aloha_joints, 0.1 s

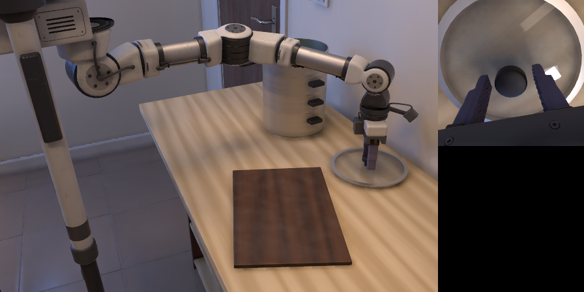R joints -4 91 101 59 83 80 -21, 840 -280 31, 1 -1 -100, -54 -84 0, 52. Torso joints 668. Base. Camera 94 -1033 644, 35 80 -48, 90 -43 -6
[-0.067, 1.586, 1.769, 1.023, 1.455, 1.400, -0.375, 0.47, 0.668, 0.000, 0.000, 0.000]

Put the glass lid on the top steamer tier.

[-0.066, 1.584, 1.770, 1.021, 1.456, 1.399, -0.373, 0.22, 0.668, 0.000, 0.000, 0.000]
